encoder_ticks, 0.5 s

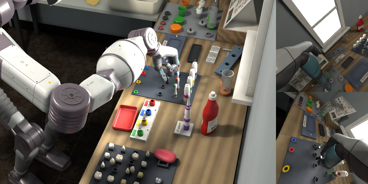R joints 113 9 -96 106 50 -57 26, 586 292 46, 20 -6 -98, 23 97 -1, 9, tips 22 37 154, 23 79 155, 8 55 93. L joints 20 65 56 113 77 -97 3, 513 653 318, 0 0 -100, -100 0 0, 119, tips 21 13 152, 30 -130 154, 6 -130 154. Torso joints 292. Camera 1278 -934 1269, -41 60 -68, 83 55 -2
3336,2153,961,3259,2612,1396,2348,9,22,37,154,23,79,155,8,55,93,2278,2793,2683,3338,2922,950,2078,119,21,13,152,30,-130,154,6,-130,154,292

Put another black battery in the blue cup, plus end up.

3334,2153,960,3258,2610,1397,2348,0,22,44,153,24,72,155,8,55,93,2278,2793,2683,3338,2922,950,2078,119,21,13,152,30,-130,154,6,-130,154,292
